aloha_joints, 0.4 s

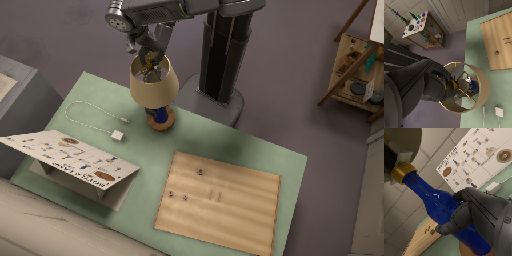R joints -3 -5 -5 55 128 -46 -56, 431 0 130, 23 97 -3, 97 -23 0, 48, tips 13 6 104, 18 67 105, 4 67 105, -11 69 102, -24 71 92. L joints 116 3 -121 93 -51 77 35, 427 -12 428, 26 -18 -95, 77 -56 31, 18, tips 14 -24 104, 20 -54 105, 5 -56 105, -8 -34 49, -18 -33 44. Torso joints 931. Base. Camera 789 371 1126, -33 -20 -92, -56 83 2
[2.020, 0.059, -2.120, 1.619, -0.884, 1.349, 0.609, 0.23, 0.014, -0.024, 0.104, 0.020, -0.054, 0.105, 0.005, -0.056, 0.105, -0.008, -0.034, 0.049, -0.018, -0.033, 0.044, -0.053, -0.082, -0.088, 0.962, 2.232, -0.800, -0.984, 0.60, 0.013, 0.006, 0.104, 0.018, 0.067, 0.105, 0.004, 0.067, 0.105, -0.011, 0.069, 0.102, -0.024, 0.071, 0.092, 0.931, 0.000, 0.000, 0.000]

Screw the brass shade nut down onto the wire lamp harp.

[2.023, 0.059, -2.121, 1.624, -0.888, 1.348, 0.591, 0.37, 0.014, -0.017, 0.105, 0.020, -0.062, 0.105, 0.005, -0.062, 0.105, -0.008, -0.034, 0.050, -0.018, -0.033, 0.045, -0.050, -0.081, -0.088, 0.958, 2.233, -0.802, -0.983, 0.41, 0.011, 0.023, 0.103, 0.017, 0.058, 0.105, 0.004, 0.062, 0.105, -0.010, 0.067, 0.101, -0.023, 0.068, 0.092, 0.931, 0.000, 0.000, 0.000]
